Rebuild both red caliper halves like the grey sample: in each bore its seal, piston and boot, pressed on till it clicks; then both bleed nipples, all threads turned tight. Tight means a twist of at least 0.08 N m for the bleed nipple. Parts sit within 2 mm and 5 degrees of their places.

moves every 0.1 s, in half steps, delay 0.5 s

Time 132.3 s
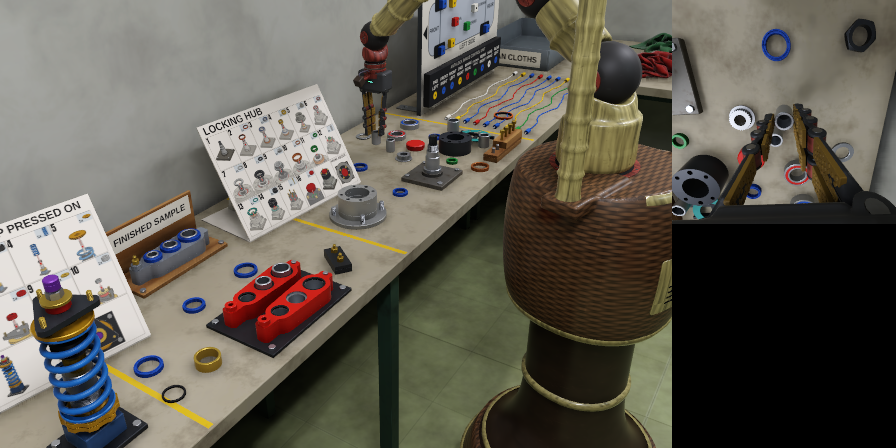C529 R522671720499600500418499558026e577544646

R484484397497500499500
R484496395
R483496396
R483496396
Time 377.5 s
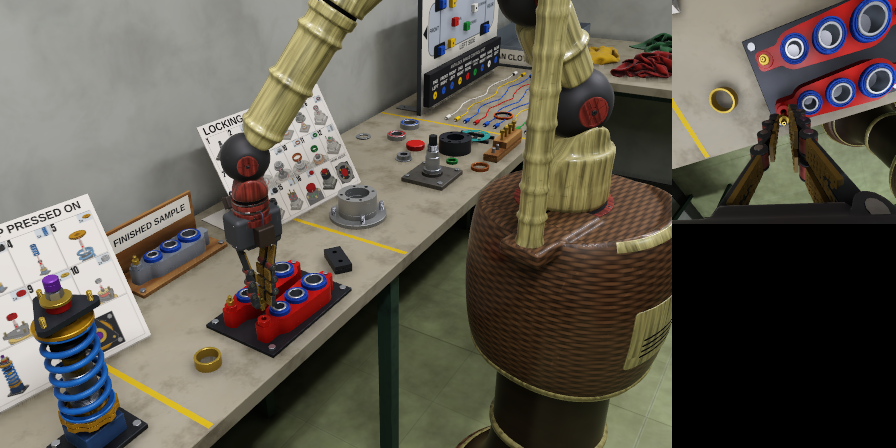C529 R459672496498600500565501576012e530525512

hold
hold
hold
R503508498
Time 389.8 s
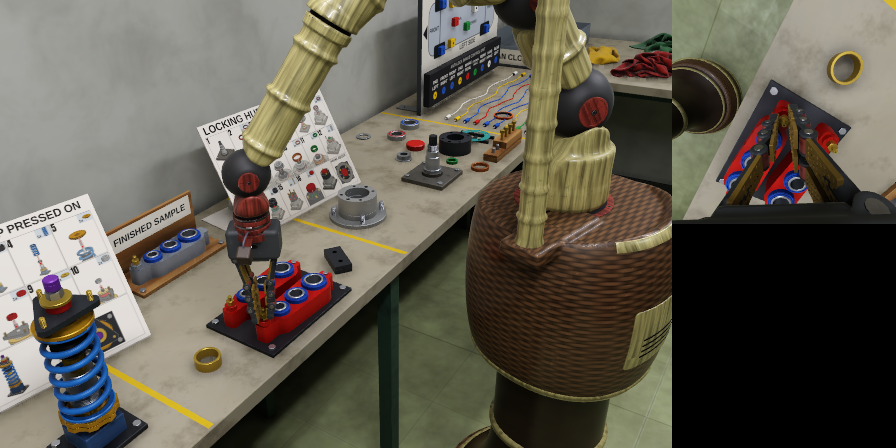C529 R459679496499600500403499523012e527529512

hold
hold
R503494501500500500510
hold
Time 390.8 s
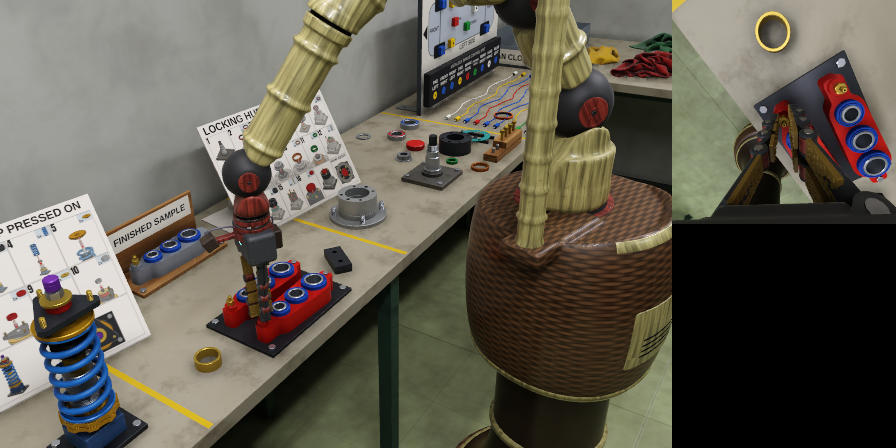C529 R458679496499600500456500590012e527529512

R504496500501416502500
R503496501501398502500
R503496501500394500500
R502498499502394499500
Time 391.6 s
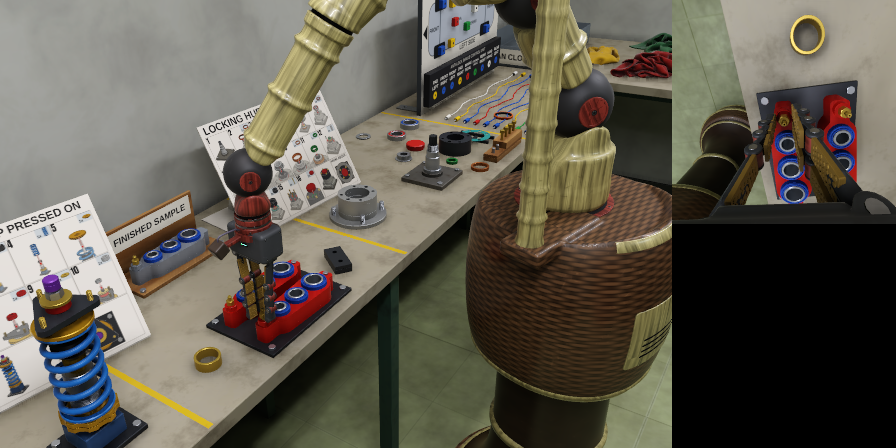C529 R459679496498600500412499548022e527529512

R502496499500394500500
R504496500501394502500
R504496500501394502500
R503496501502394499500
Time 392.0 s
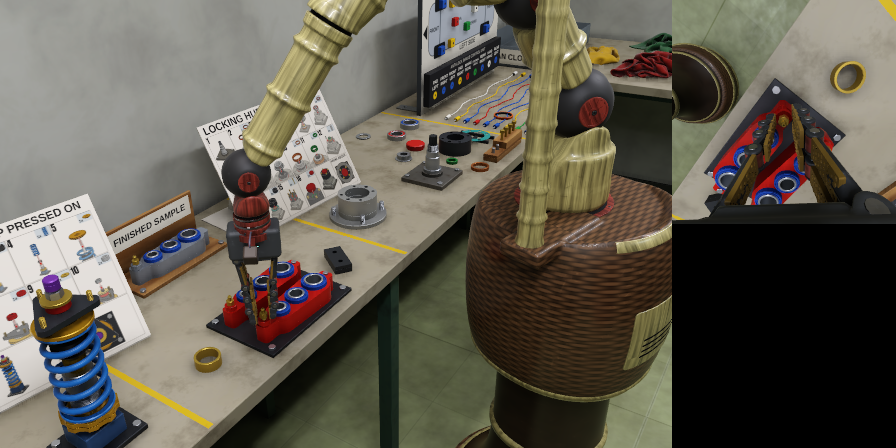C529 R459679496499600500405499470022e527529512

R503496501502394499500
R503498501500394500500
R503496501500394500500
R503496501500396500500
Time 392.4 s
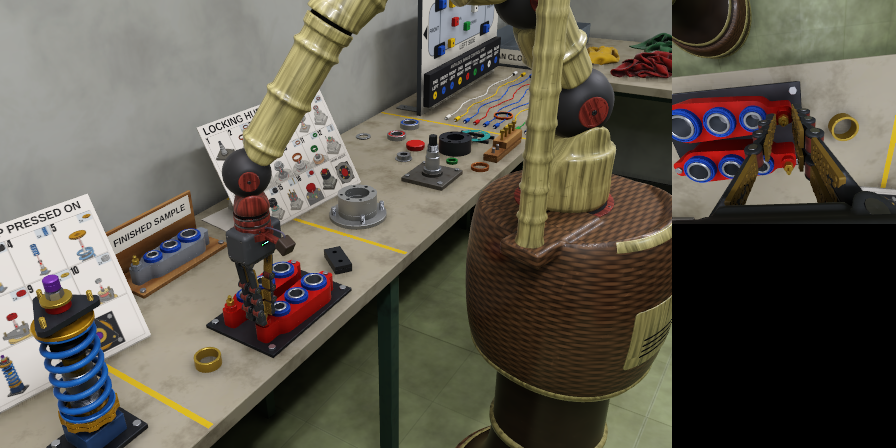C529 R459679496498600500455499411022e527529512

R502496499501396502500
R503496501501394502500
R502496499502394499500
R502496499502394499500
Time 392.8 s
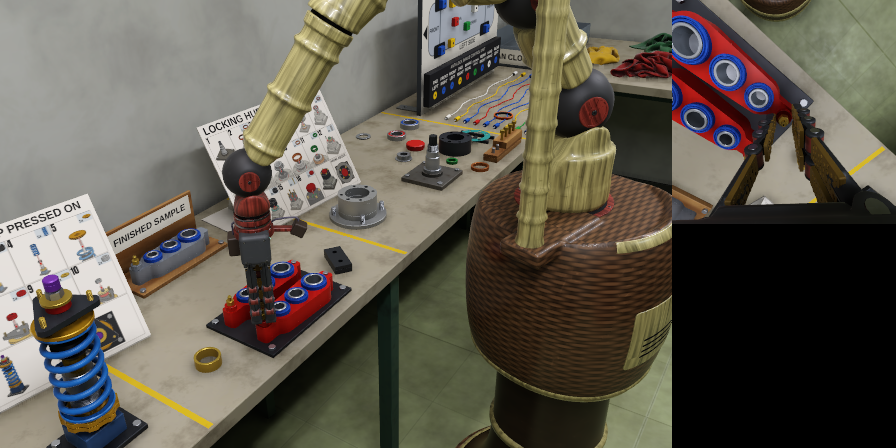C529 R459679496499600500533500406022e527529512

R503498501500394500500
R503496501500394500500
R504496500501394502500
R503496498501394502500
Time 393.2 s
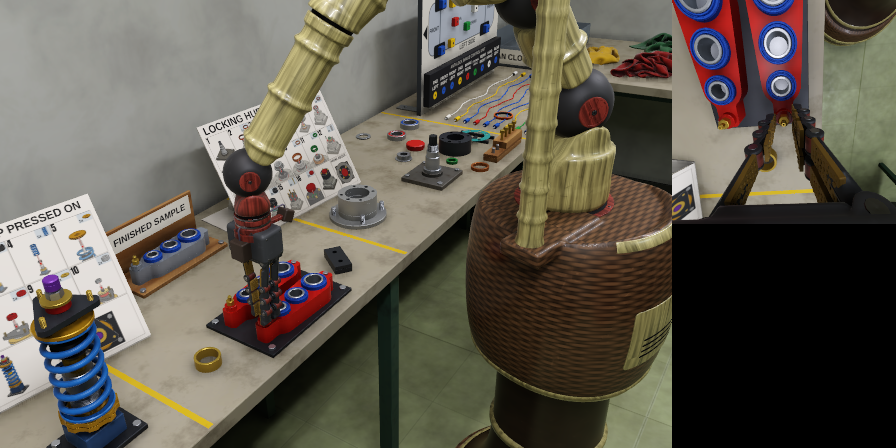C529 R459679497499600500590501457022e527529512

R503496501500402500500
R501496502500438500500
R503496501
hold
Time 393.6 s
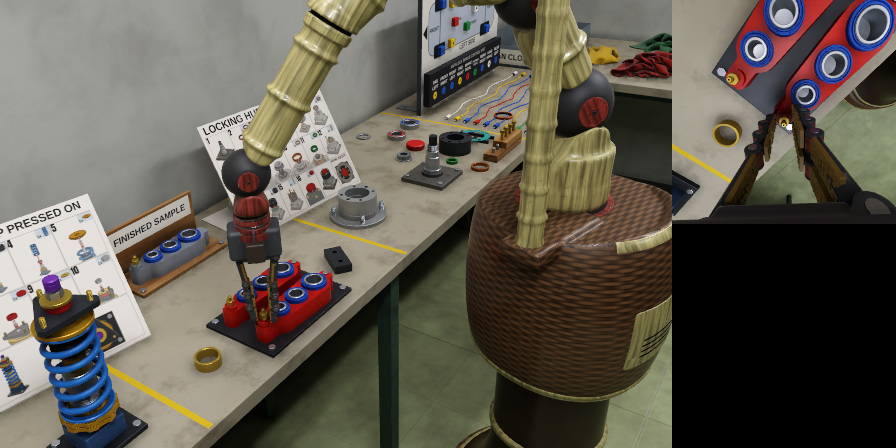C529 R458679497499600500594501535022e527529512

R502496499500500500485
hold
hold
hold
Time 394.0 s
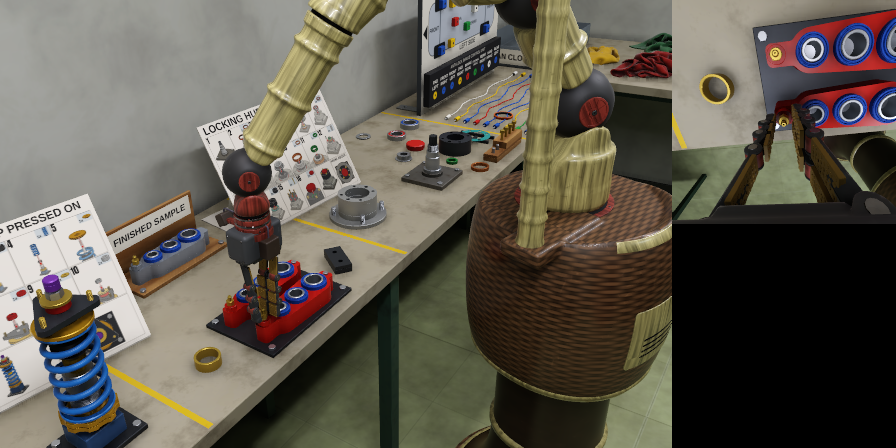C529 R458679497499600500560501580022e527529512

hold
R504496500
hold
hold
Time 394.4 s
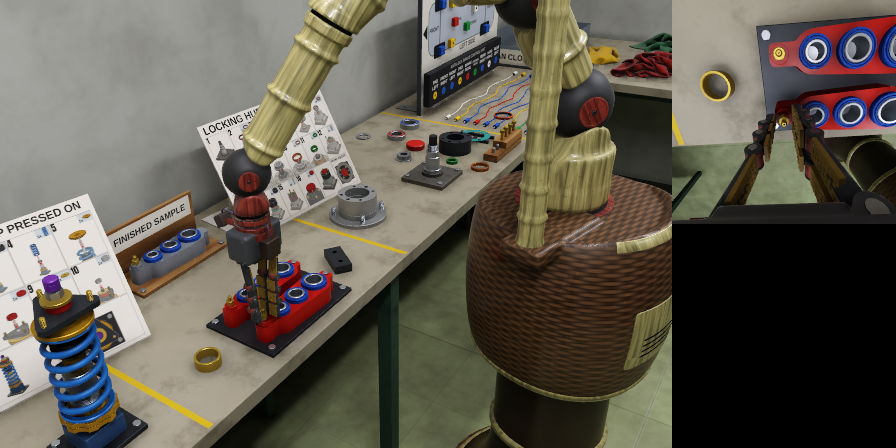C529 R458679496499600500559501580022e527529512

hold
hold
R504496500500508500500
R504496500500544500500
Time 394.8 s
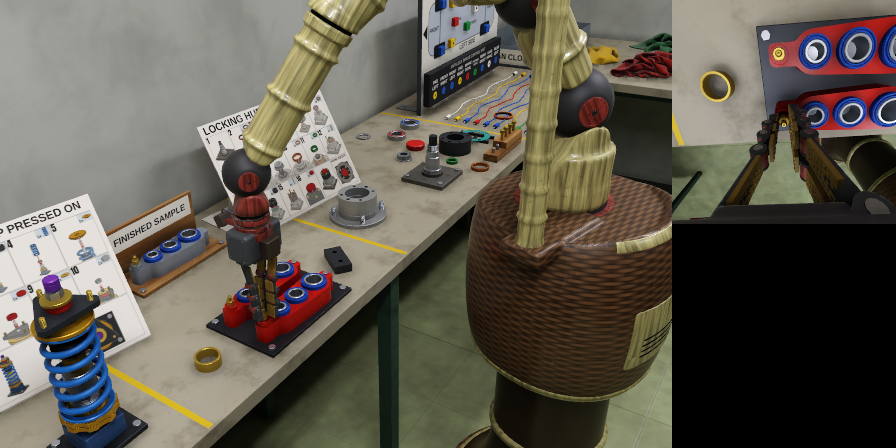C529 R458679497499600500560501580013e527529512

R504496500500584500500
R504496500500604500500
R504496500498608501500
R504496500498606501500
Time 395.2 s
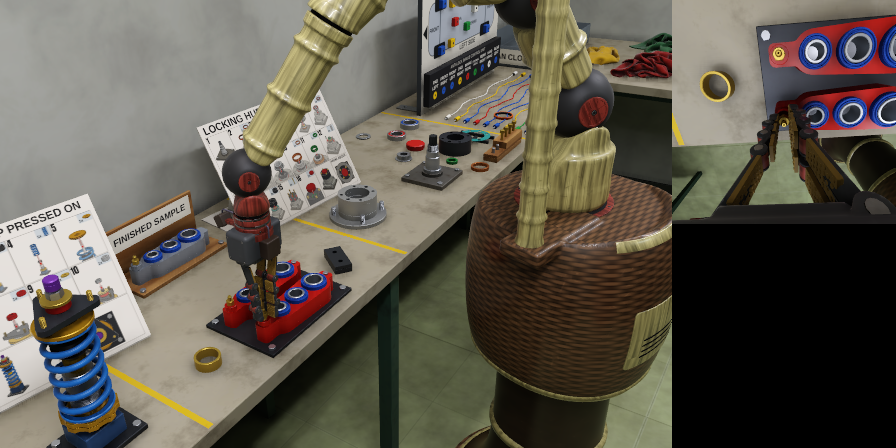C529 R458679497499600500560501580012e527529512

R503496498500606500500
R503496498500608500500
R503496498498608501500
R503496498498608501500
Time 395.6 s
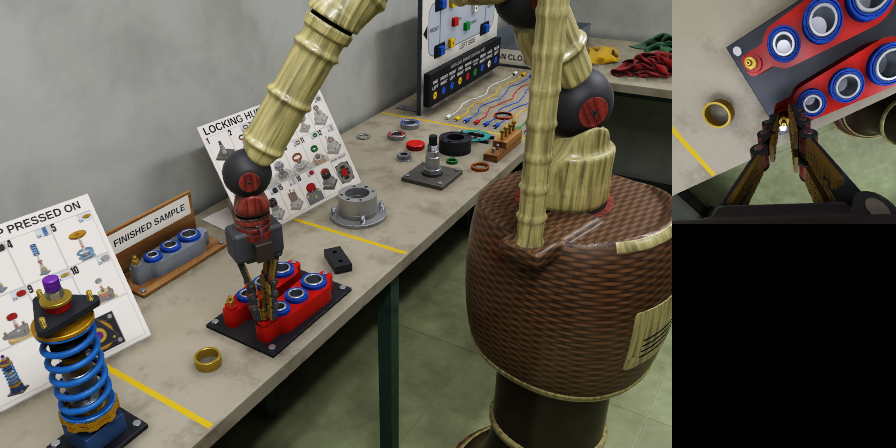C529 R459679497499600500595501530012e527529512

R503496498498608501500
R503496498498608501500
R503496498498608501500
R503496498498606501500
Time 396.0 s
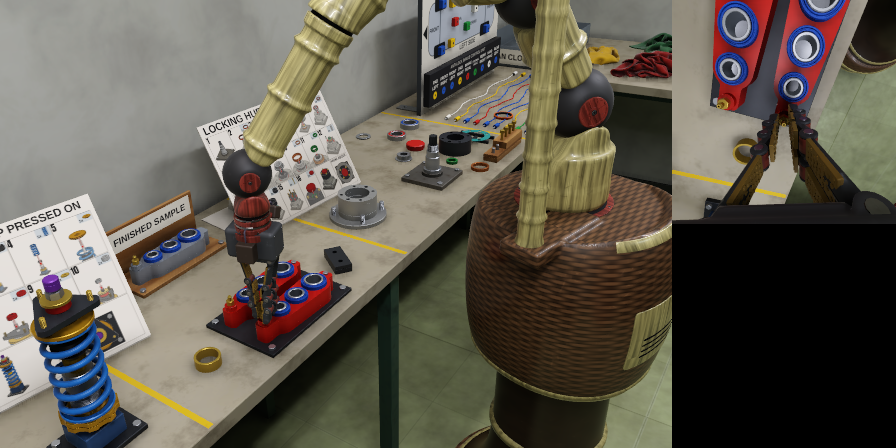C529 R459679497499600501588502453012e527529512

R502494499498606501500
R502494499498608501500
R502494499498608501500
R502494499498606501500
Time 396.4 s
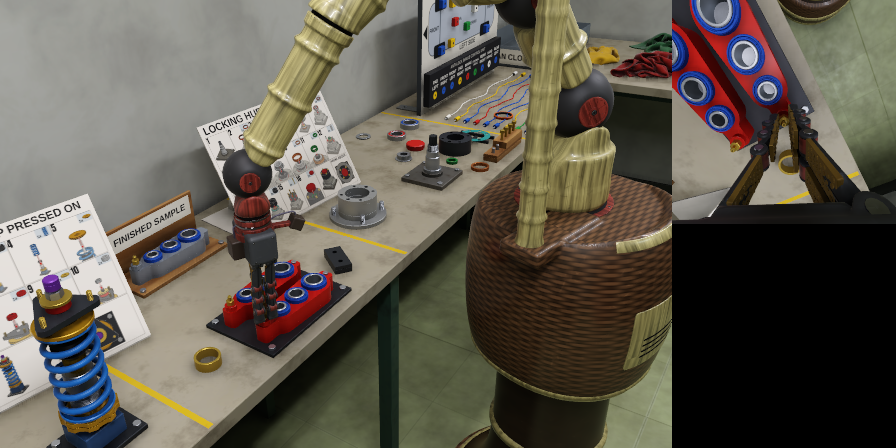C529 R459679496499600501527501404012e527529511

R502494499498606501500
R502494499498606501500
R502494499499606503500
R502494499499608503500
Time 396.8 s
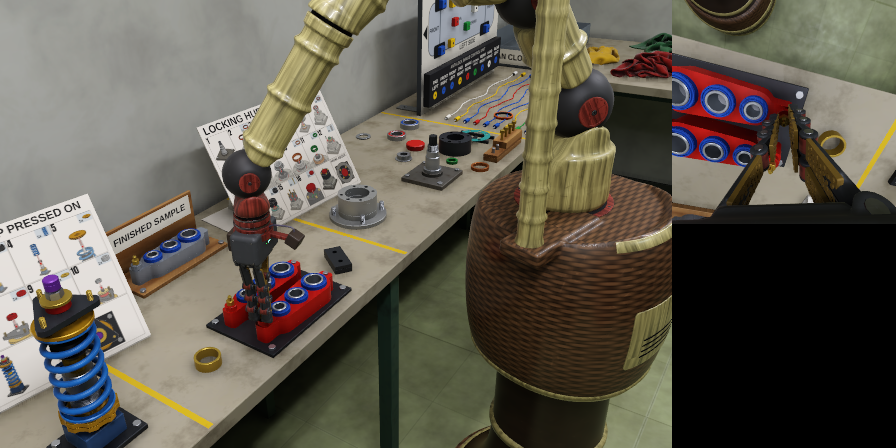C529 R459679496499600501450500414012e527530511

R503494501498608501500
R503494501498606501500
R503494501498606501500
R503494501500606500500
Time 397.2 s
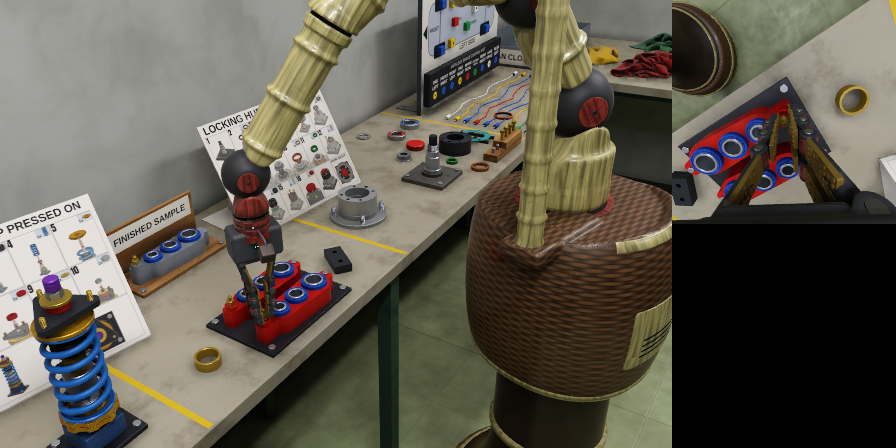C529 R459679496499600500403500476012e527530512

R503494501500598500500
R503494501500562500500
hold
hold
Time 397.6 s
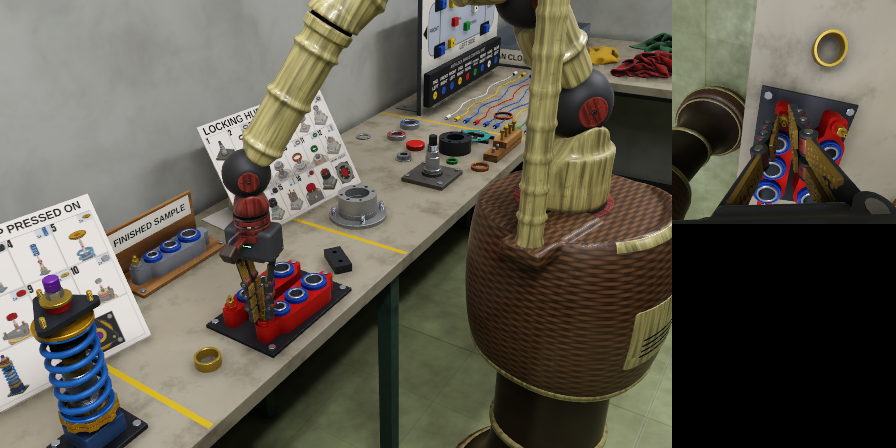C529 R458679496499600500415499553012e527530512

R503494501500500500500
R503494501500500500510
hold
hold
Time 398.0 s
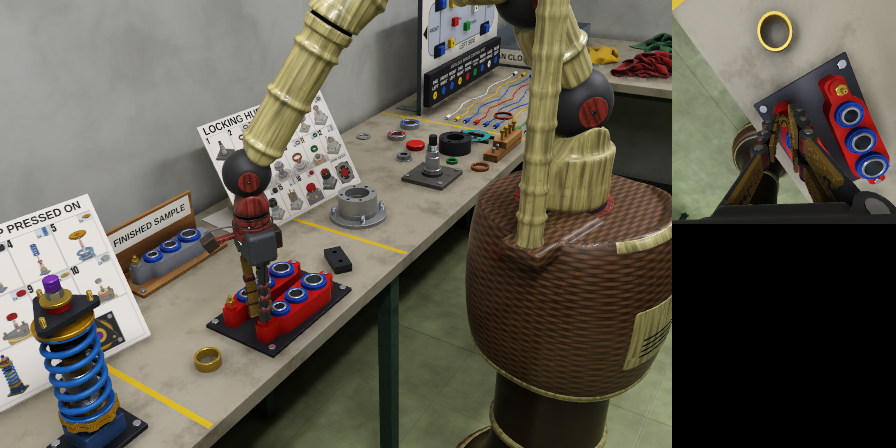C529 R458679496499600500458500591012e527530512

hold
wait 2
R503498498500494500500
R503498498501456502500
R503496498501416502500
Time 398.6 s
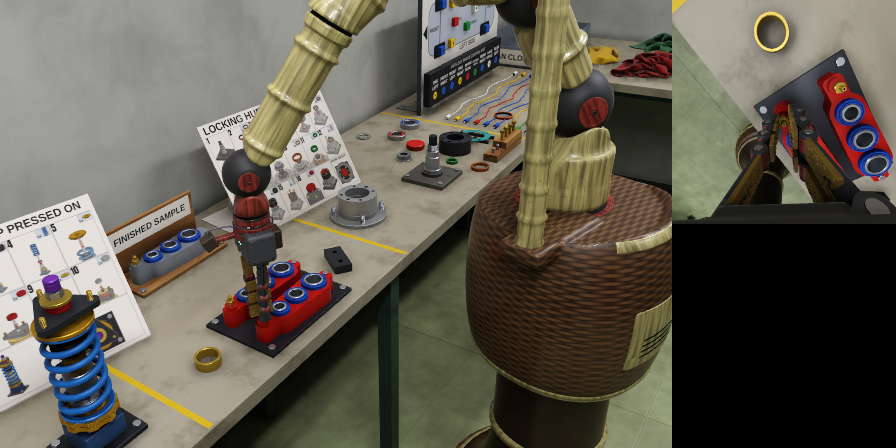C529 R458679496499600500458500591014e527530512

R504496500500398500500
R503496501502394499500
R503498501502392499500
R502496499500394500500
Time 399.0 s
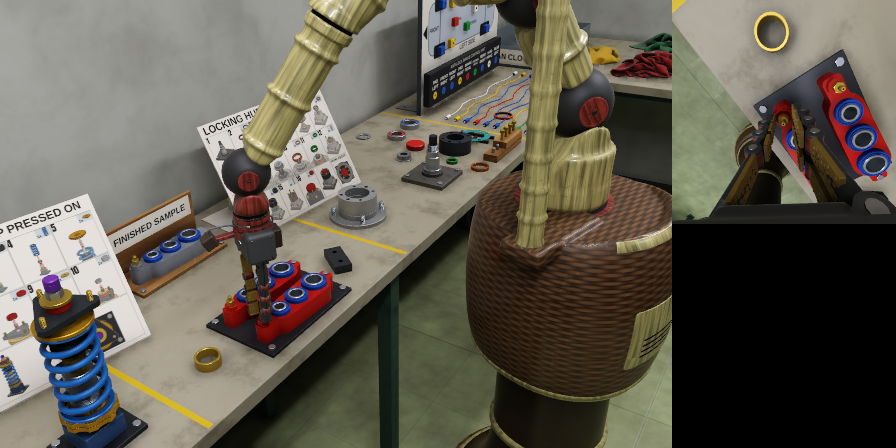C529 R458679496499600500452500588023e527530512

R503496501500394500500
R503496501500394500500
R504496500500394500500
R503496501500394500500
